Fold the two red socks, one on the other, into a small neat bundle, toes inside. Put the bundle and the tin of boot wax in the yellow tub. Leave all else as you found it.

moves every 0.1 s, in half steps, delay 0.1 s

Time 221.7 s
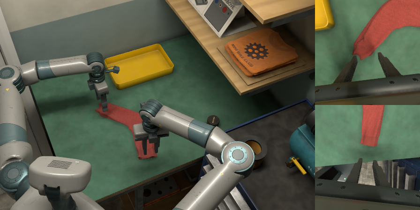C551 R501832450500600501598500520034e568761398 L443849525503600498548497413068e361782497

R562444434500498500500 L493500527496410499504
R553452442 L494500523497422500500
R541462456498498499500 L494500518497438500500
R525476471498498499500 L496500512498462499500
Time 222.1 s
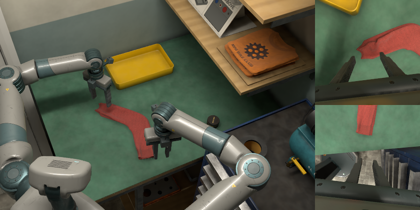C551 R511824440500600501598500521034e577757385 L442850529505600498585495447080e361781497

hold
hold
hold
hold
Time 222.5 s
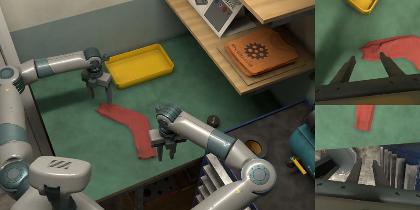C551 R514821437500600500598500522034e579756381 L441850531505600497592494462080e360782496

L499512494
L497530493502500501500
L496546492
L496554492502502501500
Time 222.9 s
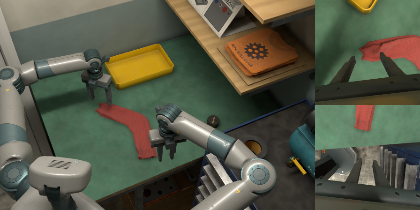C551 R514821437500600500598500522034e579756381 L441853531505600498592494462080e360783496

L497554493
L501550496
L500542497500500500500
L501530498
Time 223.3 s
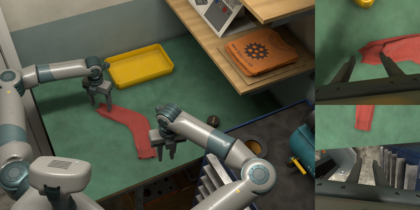C551 R514821437500600500598500522034e579756381 L440862530505600498592495461080e360787497

L508518496
L516506492500500497484
L521502488498500496500
L527502487497500493469e511502505
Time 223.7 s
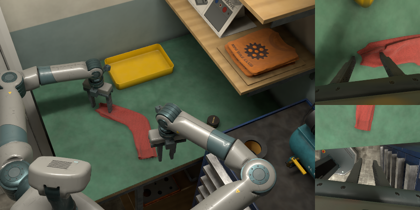C551 R514821437500600500598500522034e579756382 L442865530505600498592494462066e360789497

L524502487496500492500e508502503
L524502487495500489490e506504502
L527502487495500487490
L528502485494500484490
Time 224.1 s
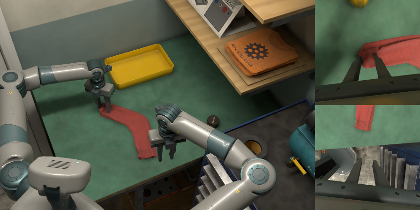C551 R514821437500600500598500522034e579756382 L445865529509600496592490462040e361788497

L530502485494500481490
L529504487492500480490
L523504489493500485490
L514506490494498491490
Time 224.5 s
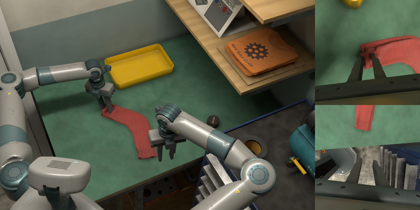C551 R514821437500600500598500522034e579756382 L448864527517598493591481462023e360790497

L510506493498500496490
L506504495500500497492
L502504497500500497494
hold
